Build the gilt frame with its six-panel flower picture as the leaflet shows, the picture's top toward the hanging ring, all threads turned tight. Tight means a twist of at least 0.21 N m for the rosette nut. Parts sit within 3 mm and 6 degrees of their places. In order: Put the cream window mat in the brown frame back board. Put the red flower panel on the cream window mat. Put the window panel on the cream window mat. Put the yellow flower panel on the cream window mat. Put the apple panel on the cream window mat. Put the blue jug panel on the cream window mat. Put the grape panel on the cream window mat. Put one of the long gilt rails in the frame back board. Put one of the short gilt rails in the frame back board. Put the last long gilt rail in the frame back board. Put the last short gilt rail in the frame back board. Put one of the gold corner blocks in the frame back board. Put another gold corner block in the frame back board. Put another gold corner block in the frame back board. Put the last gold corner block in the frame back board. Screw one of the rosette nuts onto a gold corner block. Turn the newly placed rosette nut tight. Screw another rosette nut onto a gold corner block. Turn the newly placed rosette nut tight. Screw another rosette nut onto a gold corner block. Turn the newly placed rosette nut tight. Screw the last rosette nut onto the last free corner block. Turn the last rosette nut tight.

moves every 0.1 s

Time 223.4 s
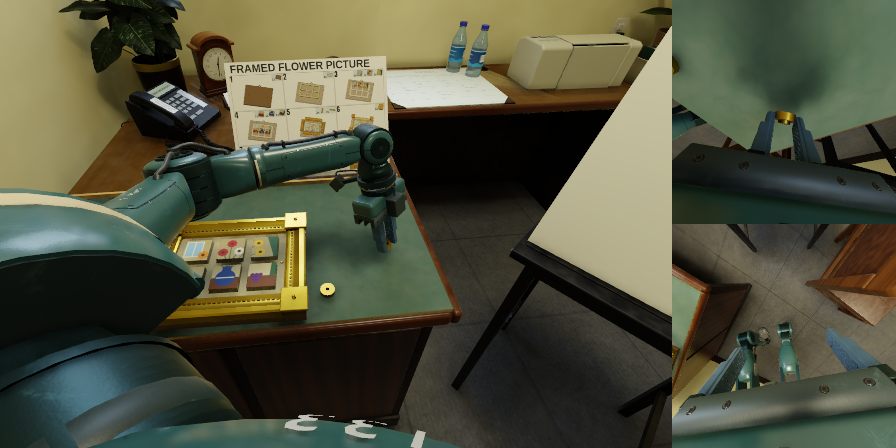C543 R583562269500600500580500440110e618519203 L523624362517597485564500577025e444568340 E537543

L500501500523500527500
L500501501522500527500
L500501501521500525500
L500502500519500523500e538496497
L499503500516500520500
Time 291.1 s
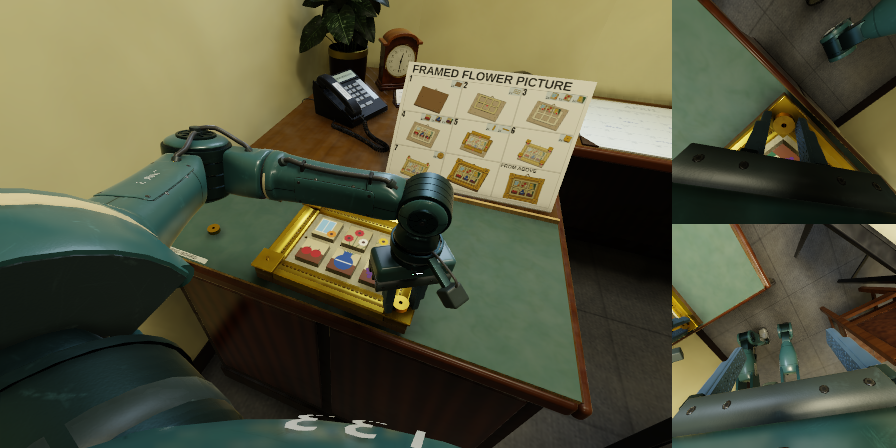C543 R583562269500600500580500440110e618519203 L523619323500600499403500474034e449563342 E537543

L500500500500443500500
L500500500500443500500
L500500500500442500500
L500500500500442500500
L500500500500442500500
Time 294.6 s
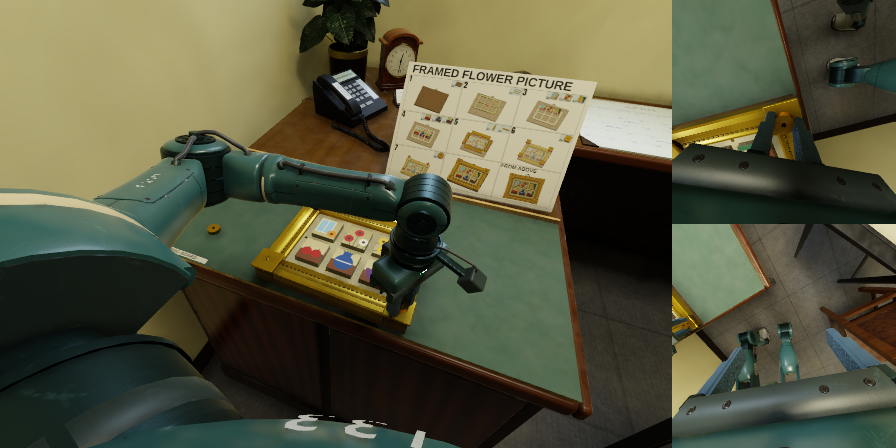C543 R583562269500600500580500440110e618519203 L523619323501600500414500449025e449563342 E537543

L500499499500558500500e502489503
L501499499500558500500
L500499499500558500500
L500499499500558500500
L500498499500557500500
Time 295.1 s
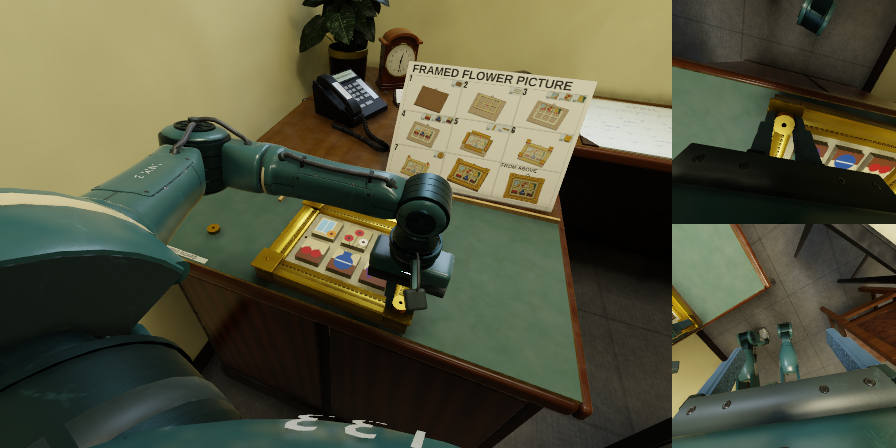C543 R583562269500600500580500440110e618519203 L522619323501600500412501548025e449559343 E537543

L500498499500557500500
L500498499500558500500
L500498499500558500500
L500498499500554500500
L500498499500535500500
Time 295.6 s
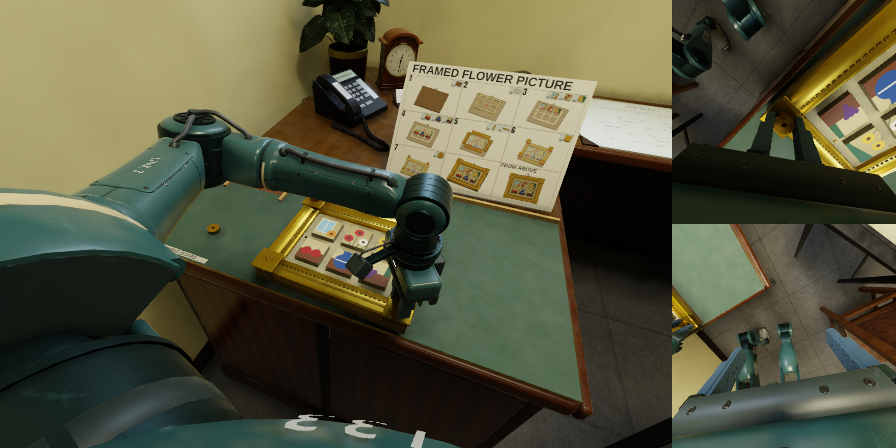C543 R583562269500600500580500440110e618519203 L522619323501600499494501600025e449557343 E537543

L500498499500514500500
hold
hold
L500498499500492500510
L500498499500482500509e501499500
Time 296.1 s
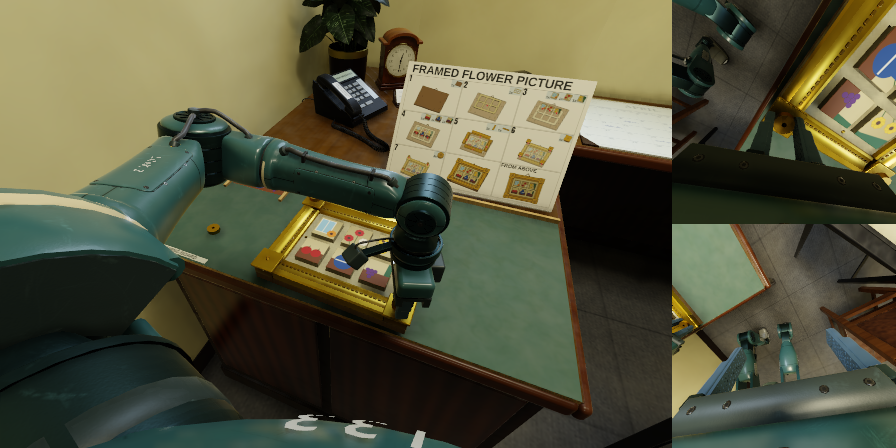C543 R583562269500600500580500440110e618519203 L523619323501600499503501600030e449557343 E537543

L499500500500465501500
L500501500500451501500
L500501500500444500500
L500500500500442500500e499504499
L499500500500442500500
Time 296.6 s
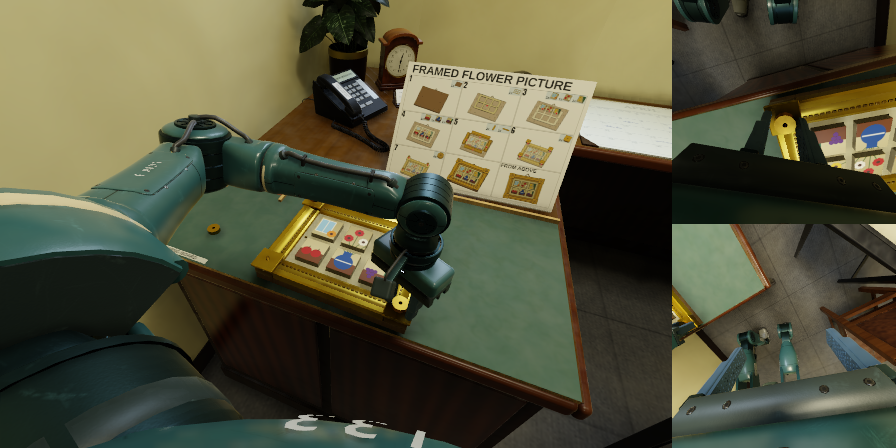C543 R583562269500600500580500440110e618519203 L522619323500600499428501570034e449559343 E537543

L500500501500442500500
L500500500500442500500
L499500500500442501500
L500500500500443500500
L500500500500443500500e499504499
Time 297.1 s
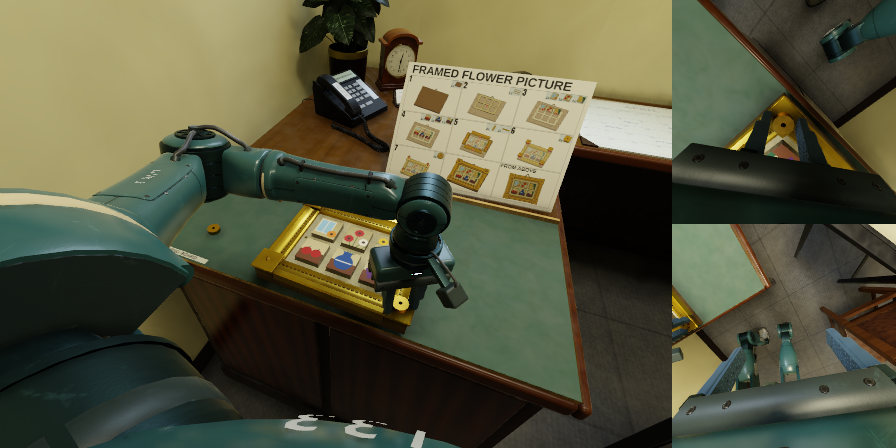C543 R583563269500600500580500440110e618519203 L522619323501600499403500474034e448563342 E537543

L500500500500443500500
L500500500500442501500
L500500500500442501500
L500500500501442500500
L500500500501443500500
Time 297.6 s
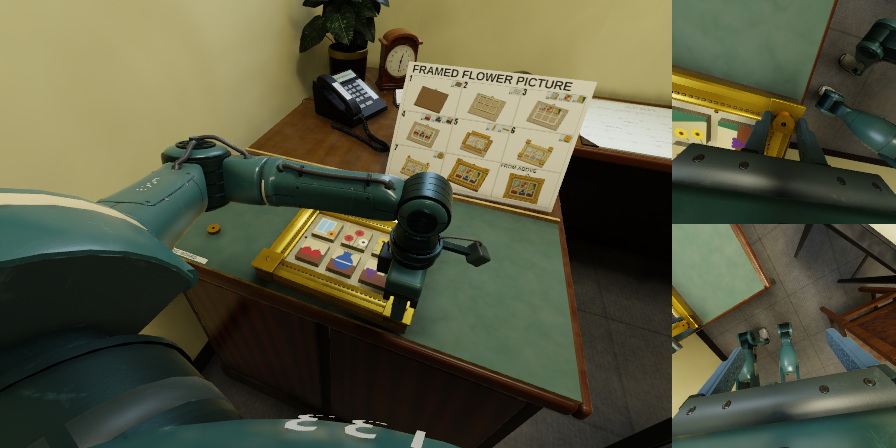C543 R583562269500600500580500440110e618519203 L522619323501600499473500404034e448566341 E537543

L500500500500443500500
L500500500500443500500e500506498
L500500500500442500500
L500500500500442500500
L500500500500442500500
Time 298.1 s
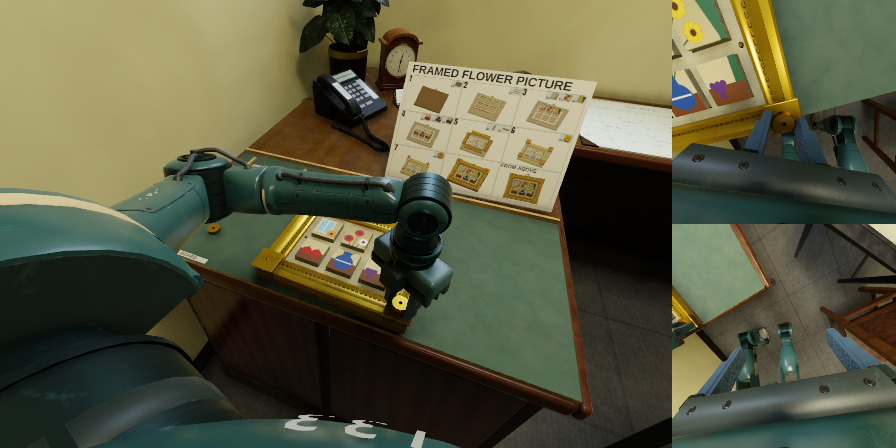C543 R583562269500600500580500440110e618519203 L523619323500600499568499427034e448570339 E537543

L500501500500443500500e500507497
L500500500500443500500
L500500500500442500500
L500500500500442500500
L500501500501443500500
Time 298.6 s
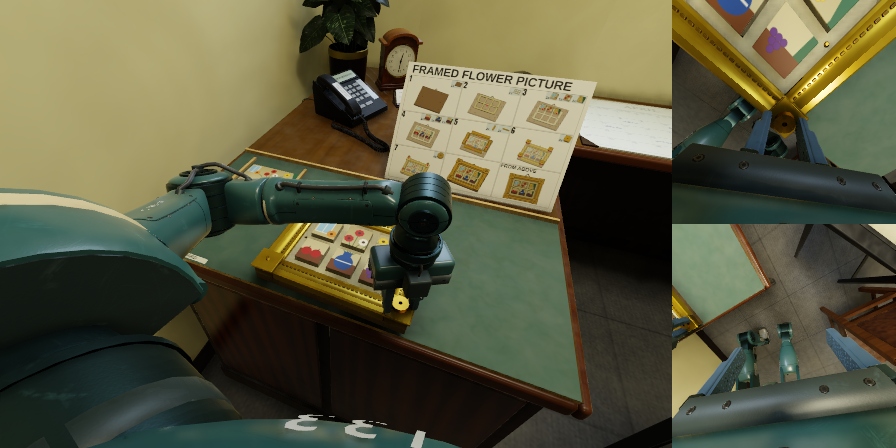C543 R583562269500600500580500440110e618519203 L523619323501600499598500521034e448575337 E537543

L500500500501448500466
L500500500500473500500
L499500500500503500500e499496502
L500500500500531500500
L500499500500549500500
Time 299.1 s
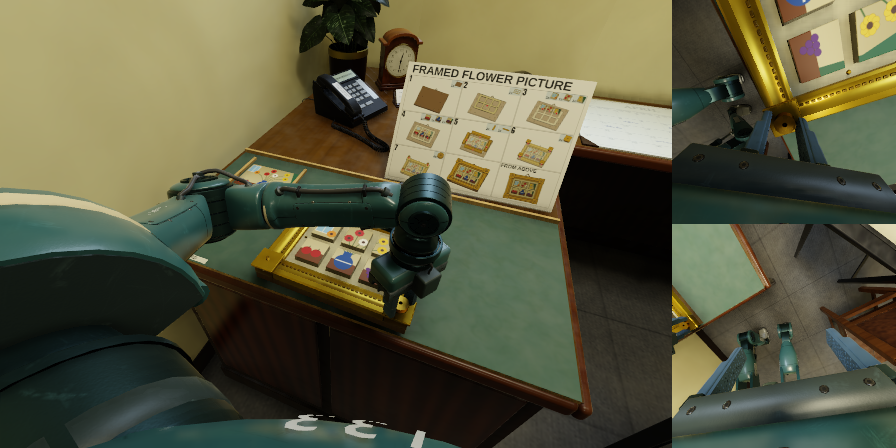C543 R583562269500600500580500440110e618519203 L522619323500600500589500545030e449576337 E537543

L500500500499556500500
L500500500499558500500
L500500500500558500500
L500500500500558500500
L500500500500557500500e500488505
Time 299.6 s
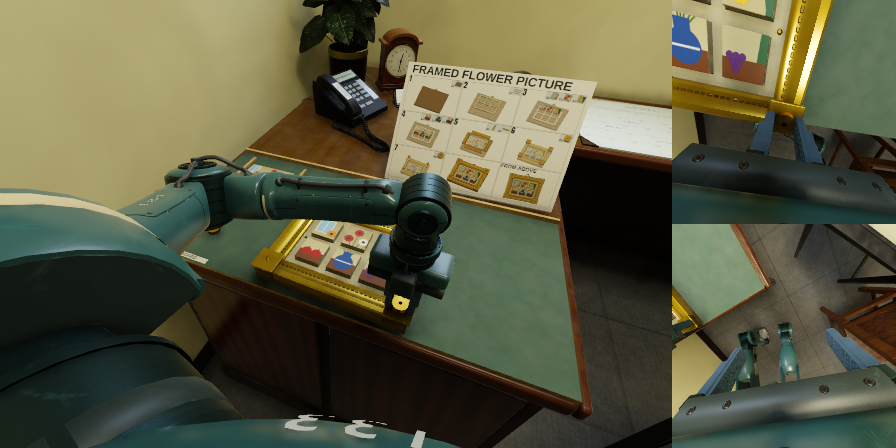C543 R583562269500600500580500440110e618519203 L523619323501600500585499448026e448572339 E537543

L500500499500557500500
L500500499500558500500
L500500499500558500500
L500500499500558500500
L500499499500558500500
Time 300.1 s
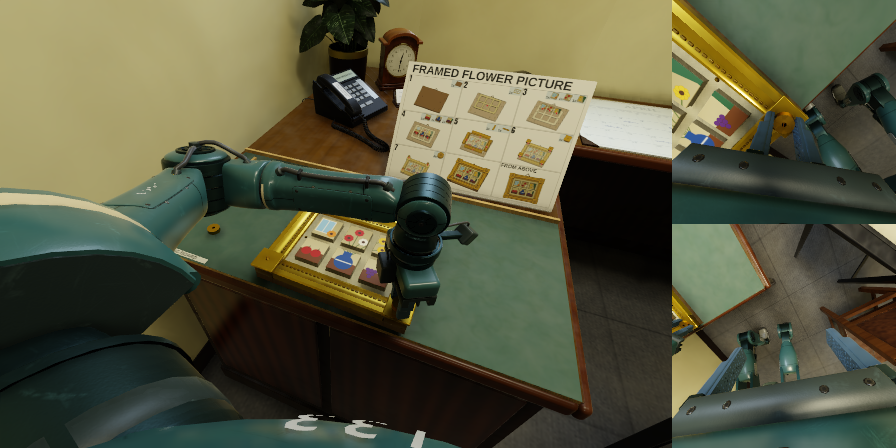C543 R583562269500600500580500440110e618519203 L522619323501600500499500400026e448567341 E537543

L500499499500558500500
L500499499500558500500
L500499499500558500500e502490503
L500499499500558500500
L500499499500557500500
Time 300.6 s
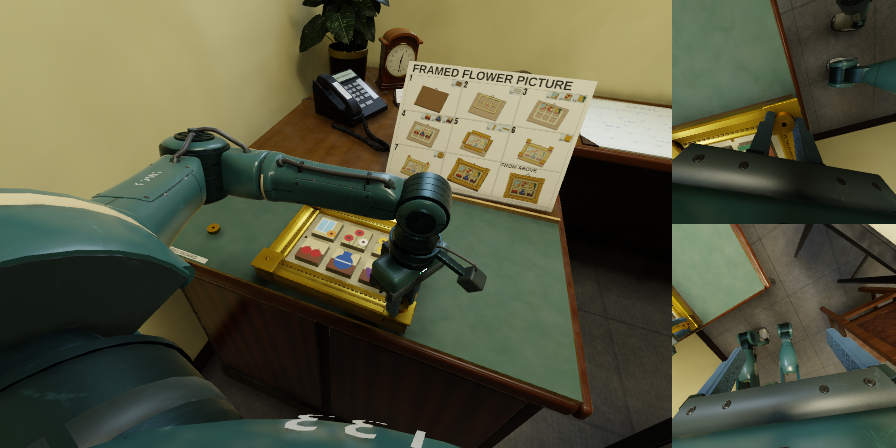C543 R583562269500600500580500440110e618519203 L522619323501600499414501449026e448562342 E537543

L500499499500557500500
L500499499500558500500
L500499499500558500500
L500499499500558500500e502491502
L500499499500558500500
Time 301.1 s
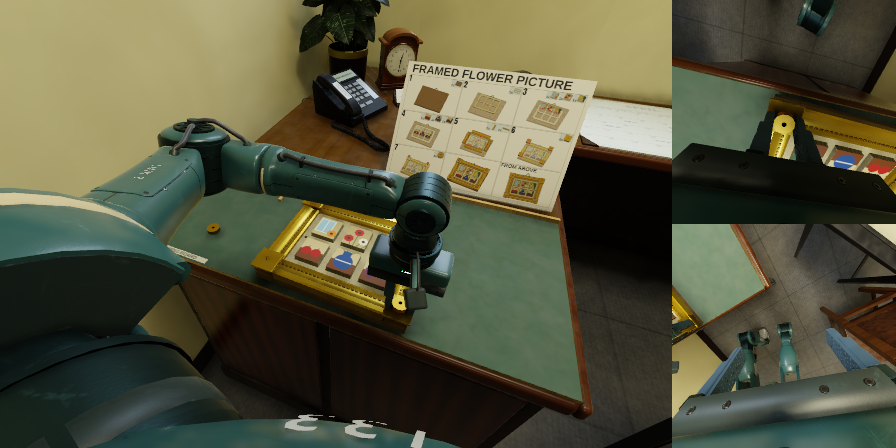C543 R583562269500600500580500440110e618519203 L522619323501600499412501548026e449559343 E537543

L500499499500558500500
L500499499500558500500
L500499499500558500500
L500499499500554500500
L500499499500535500500
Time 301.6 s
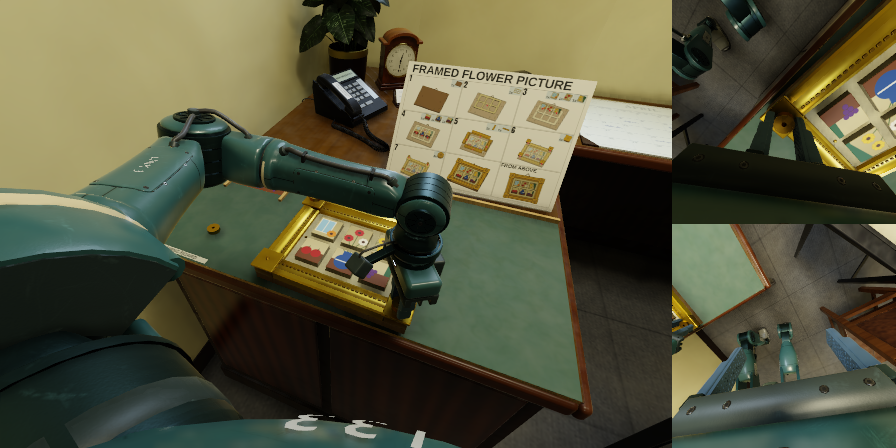C543 R583562269500600500580500440110e618519203 L522619323501600499494501600026e449557343 E537543

hold
hold
L500499499500500500500
hold
L500499499500499500510
L500499499500492500507
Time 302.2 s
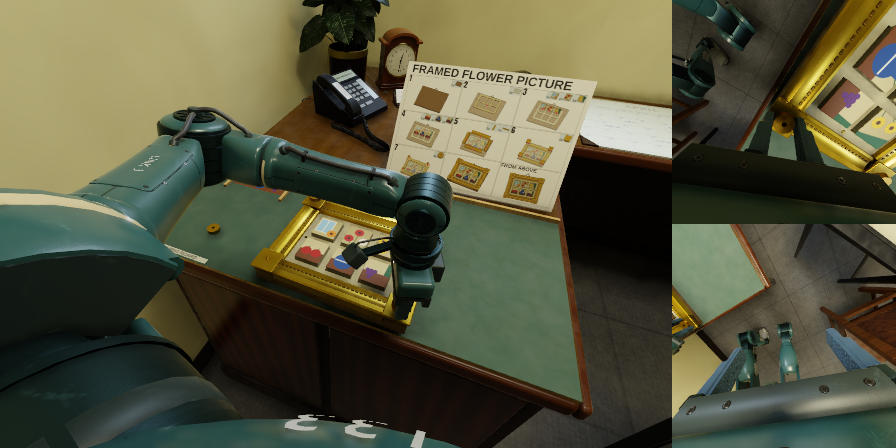C543 R583562269500600500580500440110e618519203 L522619323501600499505501600032e449556343 E537543

L500499499500482500500
L500500500500465500500e500500500
L500501500500451500500
L500500500500444500500
L500500500500443501500
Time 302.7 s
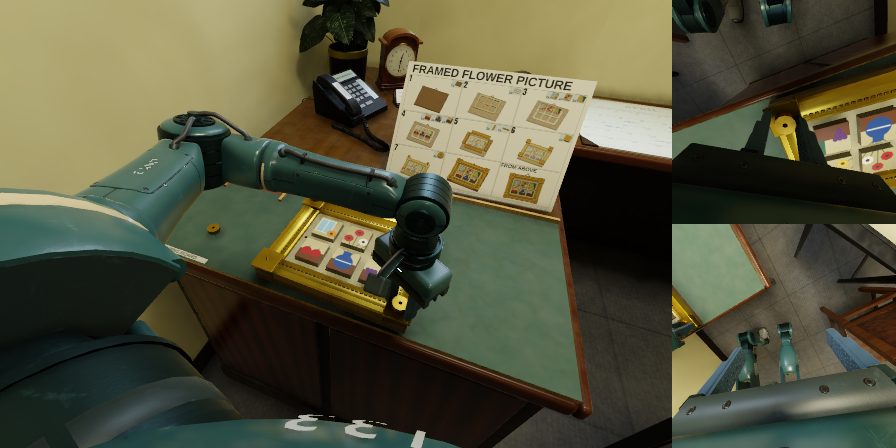C543 R583562269500600500580500440110e618519203 L522619323501600499436501577033e449558343 E537543

L500500501500442501500
L500501500500442500500
L500500500501443500500
L499500500501443500500e499503499
L500500500500442500500
